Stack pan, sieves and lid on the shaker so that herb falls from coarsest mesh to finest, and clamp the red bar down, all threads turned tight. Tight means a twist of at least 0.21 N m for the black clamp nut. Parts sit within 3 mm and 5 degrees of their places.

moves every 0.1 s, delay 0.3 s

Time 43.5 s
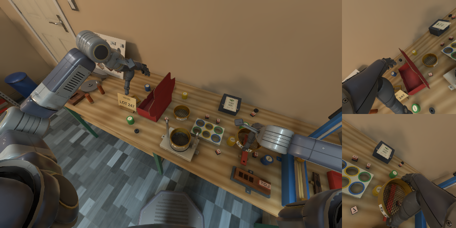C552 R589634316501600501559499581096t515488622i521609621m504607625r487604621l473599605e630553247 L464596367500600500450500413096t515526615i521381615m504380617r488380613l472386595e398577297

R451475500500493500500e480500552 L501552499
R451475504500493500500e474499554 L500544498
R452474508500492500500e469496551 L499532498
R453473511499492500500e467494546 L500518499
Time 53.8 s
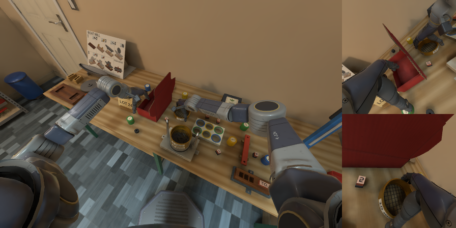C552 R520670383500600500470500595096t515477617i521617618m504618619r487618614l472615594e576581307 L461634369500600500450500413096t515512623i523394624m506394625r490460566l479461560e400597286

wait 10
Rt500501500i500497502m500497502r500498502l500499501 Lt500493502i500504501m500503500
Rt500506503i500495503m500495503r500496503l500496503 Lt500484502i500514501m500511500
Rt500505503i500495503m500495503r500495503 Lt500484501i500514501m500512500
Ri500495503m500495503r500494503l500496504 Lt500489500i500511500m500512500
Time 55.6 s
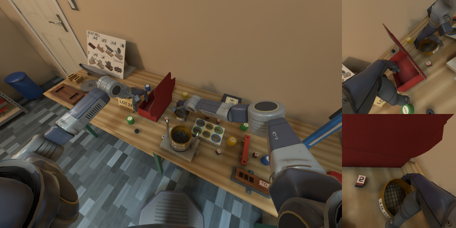C552 R521670383500600500470500595096t515481620i521612620m504612622r487613618l472611597e576581307 L461634369500600500450500413073t515496625i523410626m506406625r490460566l479461560e401597286

Rt500504501i500496502m500499500r500494501l500496503 Lt500498500i500502500m500504500
Rt500514504i500489504m500496501 Lt500497499i500503499m500502499
Rt500525505i500485505m500493501 Lt500500499i500501500m500502500
Rt500530505i500483505m500490502 Lt500495500i500503500m500503500
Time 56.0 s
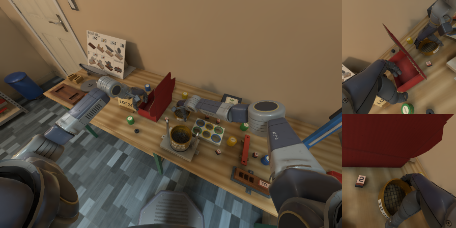C552 R521670383500600500470500595096t515482620i521613621m504608625r487607621l472605602e576581307 L461634369500600500450500413052t515487625i523421626m506420626r490460566l479461560e401597286

Lt500499500i500499500m501500500
Rm501488501r500494501 L496499495500499500500
Rt500525503m501487501 L489499489
R500494499i499482505 L479500479500498500500m500499500
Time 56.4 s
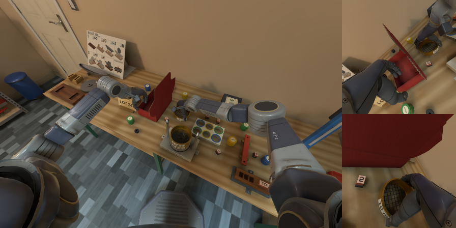C552 R521670383500600500470500595096t515487622i521610622m503608625r487604621l472602603e576581307 L461634369500600500450500413048t515485624i523423625m506422625r490460566l479461560e401597286

R500485498500499500500 L471500471500497500500t500501500e486507466
R499472495500494500500t497524503 L465499466500496500500e485506459
R498461490500488500500 L463499463500496500500e488507455
R495457482500485500500 L463499462499496500500e491507453
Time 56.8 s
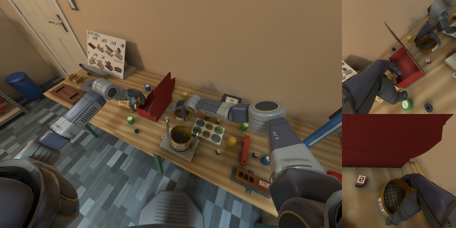C552 R520670382500600500470500595096t517488623i522611621m503609625r487604621l472602603e576580307 L456634364500600500452500412048t515484624i523422625m507422625r490460566l479461560e398599280

R493456475500483500500t495524503m501485502r501494502 L463499462499496500500e494505453
R492457471500482500500 L462499463499496500500e497503452
R491457471500482500500r501493502 L462500463499496500500e501502453
R491457471500482500500 L464500464499496500500e504500456
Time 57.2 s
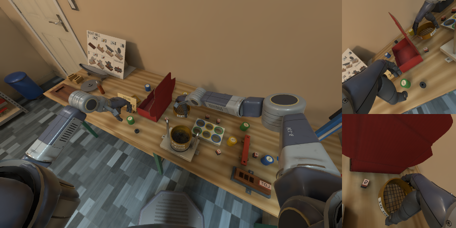C552 R519655379500600500456500590096t517487623i521612621m503610624r487604621l472602603e584572306 L440634349500600500458500409048t515485624i523422625m507421625r490460566l479461560e393603260

R491457471499482501500 L466499467500497500500e507500460
R492458472499482501500 L473499475500498500500e518515475
R492460473500483500500 L482499483500498501500e540540497
R492461475500484500500t496523503m502485502 L491500490e542540510
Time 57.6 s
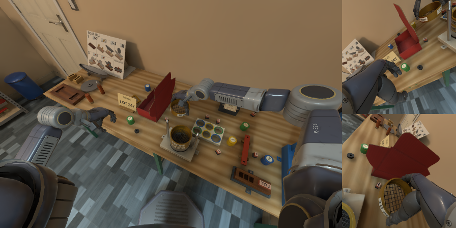C552 R515637367501600501434500575096t515487623i521611621m503610625r487605622l472602603e594562303 L424634334500600500463500407048t515485624i523422625m507421625r490460566l479461560e393604238

R493462476499484500500 L497500495499499500500e522519509
R494468479499487500500 Le504504505
R495476483499490501500
R497485490500494500500
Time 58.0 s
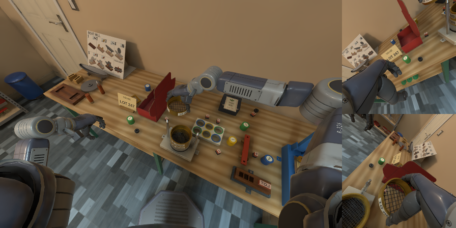C552 R512620356500600501417500556096t515487622i521611621m504610625r487605622l472602603e599555301 L415634326500600501466501406048t515485624i523422625m507421625r490460566l479461560e407616233

R499494496500498500500
hold
hold
Rt497522503i498481505r501493502
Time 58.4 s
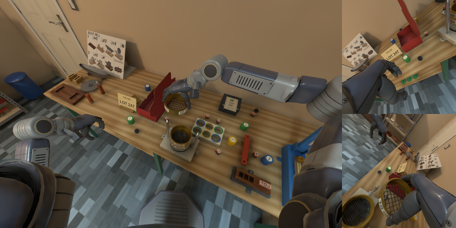C552 R509609349500600501409500542096t514487622i522611621m504610625r487605622l472602603e600553299 L415634326500600500466500406048t515485624i523422625m507421625r490460566l479461560e408617234

B500502498
B499506492
B498513483
B498520474
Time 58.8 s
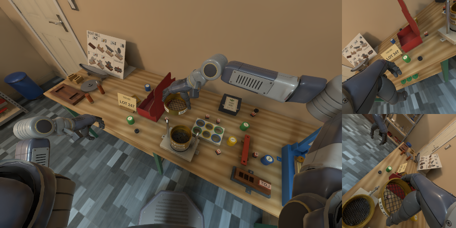C552 R509609349500600500409500542096t514487622i522611622m504610625r487605622l472602603e600553299 L415634326500600500466500406048t515485624i523422625m507421625r490460566l479461560e408617234

B498526466
B497532459
B497538452
Rt498521503r501494501 B497543445
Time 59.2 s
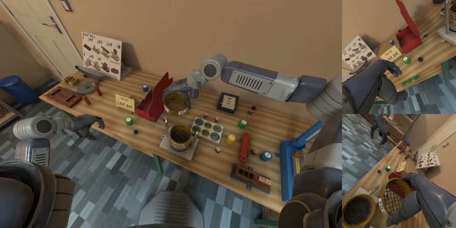C552 R509609349500600500409500542096t514487622i521611622m504609625r488605622l472602603e599553299 L414634326500600500466500406048t515485624i523422625m507421625r490460566l479461560e407617234

B497547438
B497551433
B497554428
B497557425
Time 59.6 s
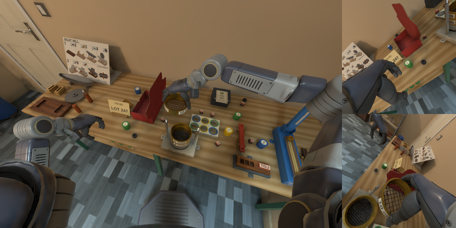C552 R509609349500600500409500542096t515487622i521611622m504609625r488605622l472602603e599553300 L414634326500600500466500406048t515485624i523422625m507421625r490460566l479461560e407617234

B498560422
B498562420
B497563418
B497563418
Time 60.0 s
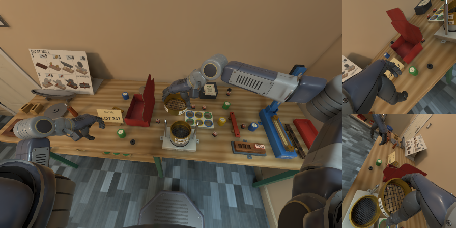C552 R509609349500600500409500542096t515487622i521611622m504609625r488605622l472602603e600553300 L414634326500600500466500406048t515485624i523422625m507421625r490460566l479461560e408617234

B497562418
B497561420
B497559422
B498557425
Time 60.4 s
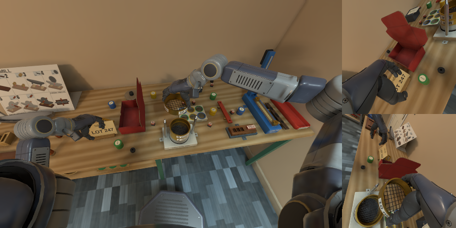C552 R509609349500600500409500542096t515487622i521611622m504609625r488605622l472602603e600553300 L415634326500600500466500406048t515485624i523422625m507421625r490460566l479461560e408617234

Rt498520503m500484502r501493502 B497554429
B497550435
B497546440
B497541446
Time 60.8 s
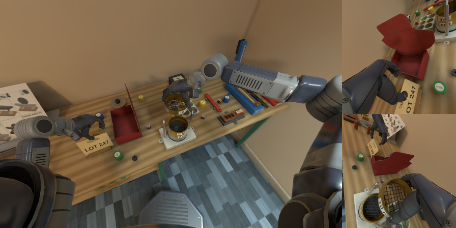C552 R509609349500600500409500542096t515487622i521611622m504609625r488605622l472602603e600553300 L415634326500600500466500406048t515485624i523422625m507421625r490460566l479461560e408617234

Rr501495501 B497536453
B498530461
B498525468
B498518476
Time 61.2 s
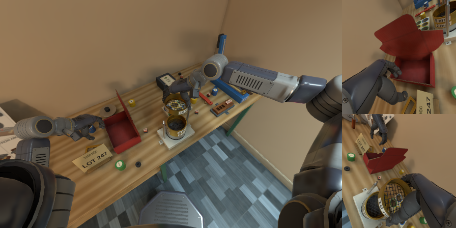C552 R510609349500600500409500542096t515487622i521610622m503609625r488604622l472602603e601553299 L415634326500600500466500406048t515485624i523422625m507421625r490460566l479461560e408617234

B499512484
hold
hold
hold
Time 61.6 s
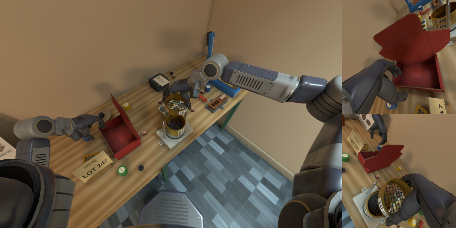C552 R510609349500600500409500542096t515487622i521610622m503609625r488604622l472602603e601553299 L415634326500600500466500406048t515485624i523422625m507421625r490460566l479461560e409617234

hold
hold
hold
hold
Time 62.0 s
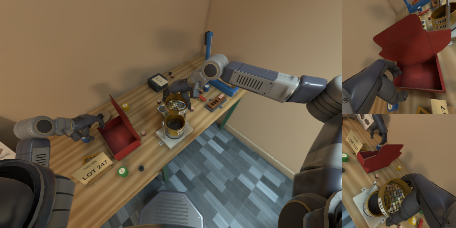C552 R509609349500600500409500542096t515487622i521610622m503609625r488604622l472602603e600553299 L415634326500600500466500406048t515485624i523422625m507421625r490460566l479461560e408617234

hold
hold
R501506498 L497502505e502503508
R499515497501500500500t496520503i499481505m502484502r501494501 L492506514e504506517
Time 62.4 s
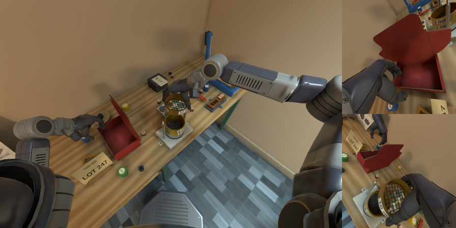C552 R509609349500600500409500542096t515487622i521610622m503609625r488604622l472602603e600553299 L415634326500600500466500406048t515485624i523422625m507421625r490460566l479461560e408617234

R498527496501499499500 L486511524e502506525
R498535496501499499500 L482516532e494499527
R499539497501499499500 L479518538
R499538497 L477518541
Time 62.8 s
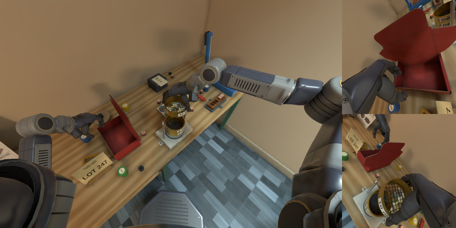C552 R509614348500600501409500542096t515486622i521610622m504609625r488604622l472602603e600554300 L412636330500600500466500406048t515485624i523422625m507421625r490460566l479461560e409619237

R500530497501500500500e496513502 L476518541501499501500
R501519498e497509501 L476519541
R501508499e499506500 L476518541
L476518541
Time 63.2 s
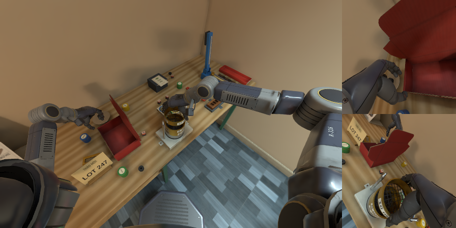C552 R508631347502600502409501540096t515486622i521610622m504609625r488604622l472602603e599562300 L403644347501600499466499406048t515485624i523422625m507421625r490460566l479461560e404616249

L477518540
L479515536501499501500
L484511527
L490507518
